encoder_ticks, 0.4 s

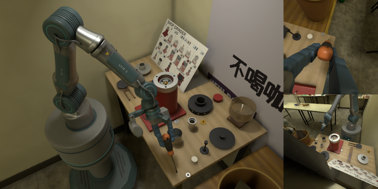R joints 35 12 128 -54 28 -87, 371 -359 153, 6 -52 -85, -99 -13 0, 31. Torso joints 62. Base. Camera 206 -814 980, 15 67 -73, 94 -32 -10
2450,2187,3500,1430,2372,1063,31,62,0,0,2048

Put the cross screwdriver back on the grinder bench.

2448,2199,3512,1430,2355,1070,26,62,0,0,2048
